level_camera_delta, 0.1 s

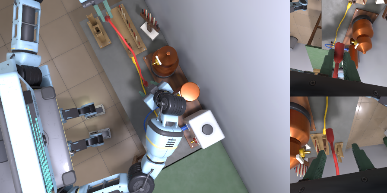R 7 903 89, -41 84 36, -73 -7 -68, 56. L -143 754 340, 26 85 -47, 89 -1 46, 20. Camera 2004, 0 100 6, 100 0 0

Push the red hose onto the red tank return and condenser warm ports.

R503509503501500500486 L500500500500500500480
